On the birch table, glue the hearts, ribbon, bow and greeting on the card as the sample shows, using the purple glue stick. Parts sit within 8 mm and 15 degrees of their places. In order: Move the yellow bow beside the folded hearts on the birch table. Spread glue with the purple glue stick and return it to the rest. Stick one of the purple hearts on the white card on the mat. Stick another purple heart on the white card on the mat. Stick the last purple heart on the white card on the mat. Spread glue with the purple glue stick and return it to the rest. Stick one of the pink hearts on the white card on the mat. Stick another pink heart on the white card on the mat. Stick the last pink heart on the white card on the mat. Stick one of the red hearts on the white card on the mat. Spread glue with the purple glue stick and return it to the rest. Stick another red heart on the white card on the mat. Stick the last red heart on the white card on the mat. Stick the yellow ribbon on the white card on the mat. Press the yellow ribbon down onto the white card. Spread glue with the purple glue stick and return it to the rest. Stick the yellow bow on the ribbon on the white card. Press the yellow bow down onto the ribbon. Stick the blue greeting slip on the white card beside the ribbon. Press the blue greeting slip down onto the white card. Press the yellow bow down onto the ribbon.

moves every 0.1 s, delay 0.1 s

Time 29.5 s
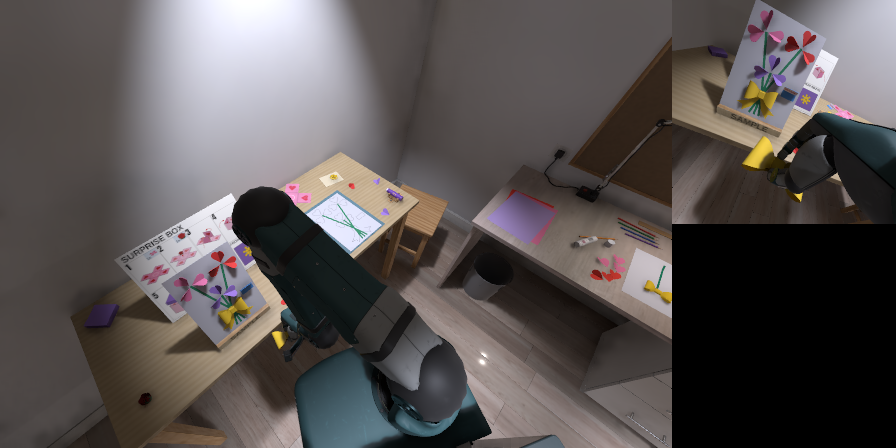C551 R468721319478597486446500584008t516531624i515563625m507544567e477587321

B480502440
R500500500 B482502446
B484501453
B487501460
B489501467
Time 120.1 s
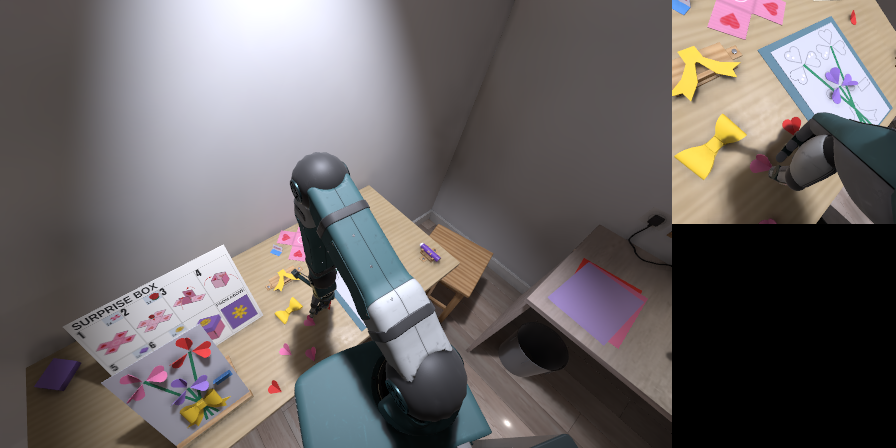C551 R487731339460580456554560559002t515535624i516559625m506544574e498584338

R495512501
R496511498
R497510497
R498508497
R499505498
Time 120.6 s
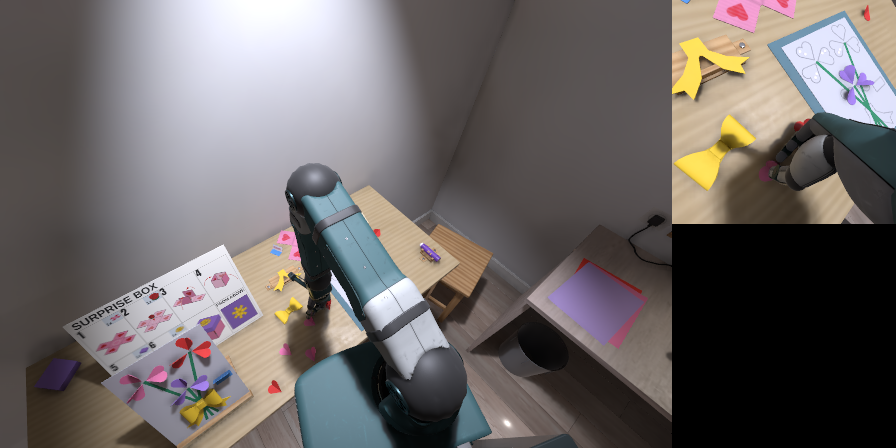C551 R484737340460580455553560560002t515535624i516559625m506544574e495590339

hold
R500500500
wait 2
Rt500505500i500497500
hold
Rt500505500i500497500
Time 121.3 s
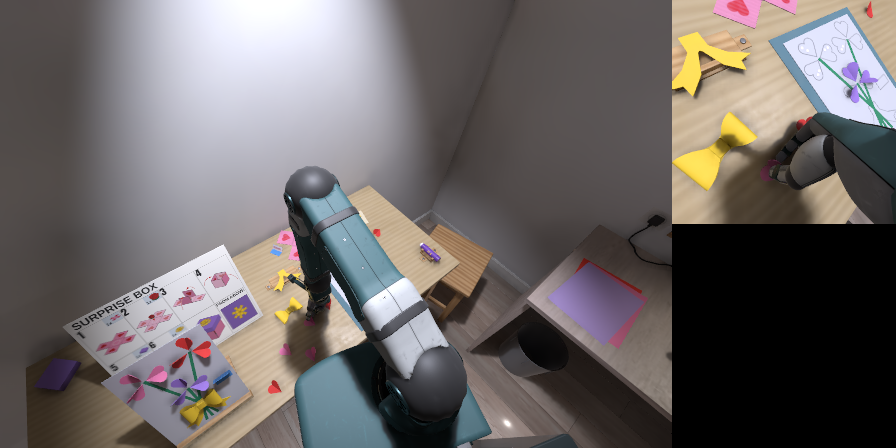C551 R483739339460580455553560560000t515537624i516558625m506544574e494591339

R500501500t500505500i500497500
Rt500504500i500497500
Ri500496500
Ri500499499
Rt501506498i501495498m500500499
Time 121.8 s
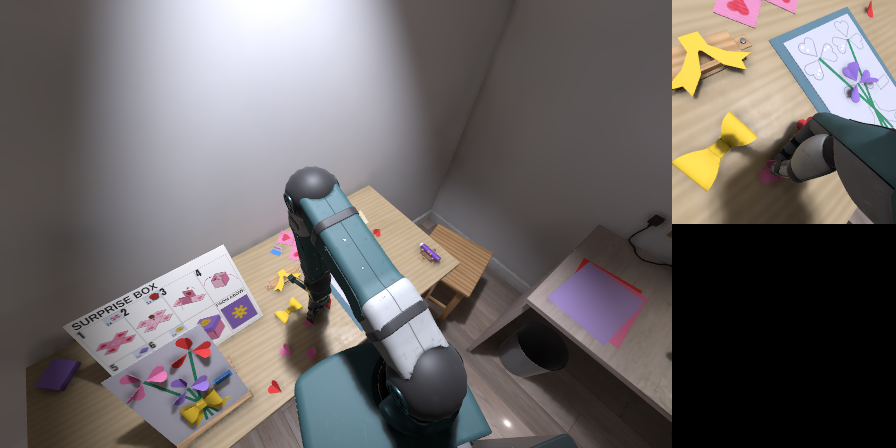C551 R483739339460580455553560560000t515541625i516555626m506544574e494592339

Rt501509497i501494497m500500497
Rt501508497
R500497500i501493498m500500497
R501491500m500500497
R501484501500499500500m500500497
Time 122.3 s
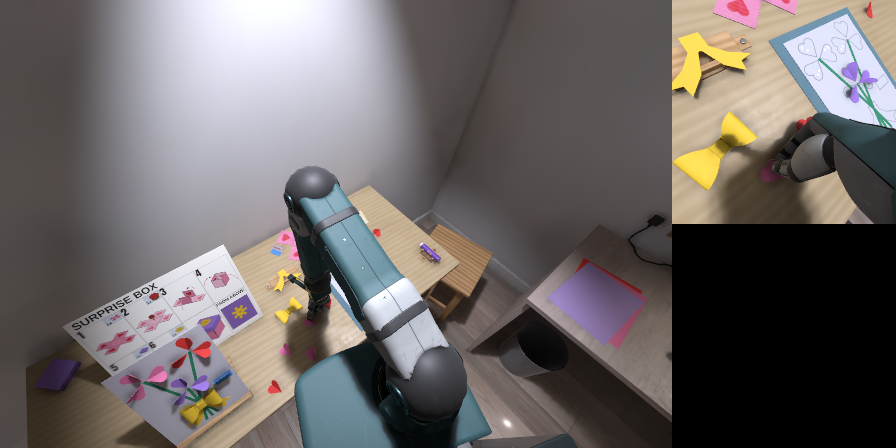C551 R483738339460580455553560560000t515543624i516554625m506544570e494591339

R502476502500497500500m500500497
R504475508500491500500
R506481516501482500500m500500497
R507490524501474500500
R508497529501468500500
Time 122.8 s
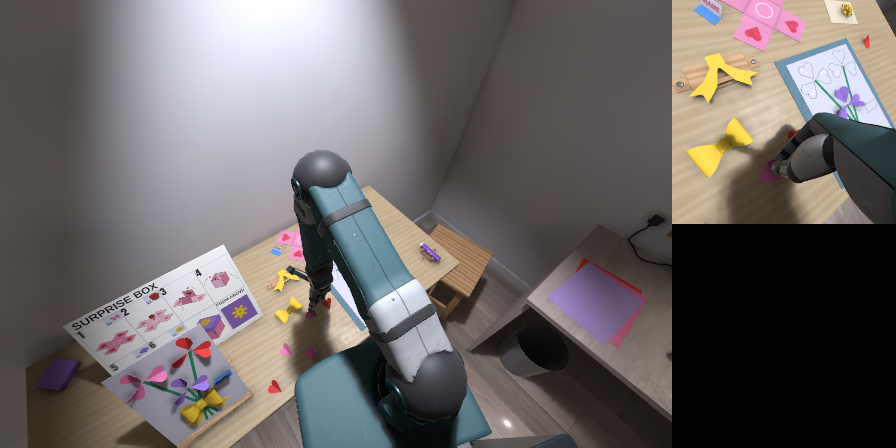C551 R486728344469580449541560569000t515542624i516554625m507544566e499581337

R508500532502464500500m500500497
R509502532502461500500
R509502531502460499500
R509502531503460499500
R508502531503459499500
